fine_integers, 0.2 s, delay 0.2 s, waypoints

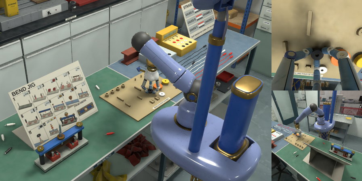R 455 -192 28, 0 -1 -100, -37 -93 1, 31, tips 0 -22 146, 21 12 146, -21 12 146. Base. Camera -542 1180 1218, 51 -63 -58, -75 -66 5
45456,-19169,2787,30725,-5943,17,3053,0,-2182,14613,2070,1243,14628,-2055,1207,14638,0,0,0

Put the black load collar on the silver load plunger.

45457,-18721,4161,30723,-5944,19,1480,0,-959,14089,540,278,13870,-514,243,13880,1,0,-1
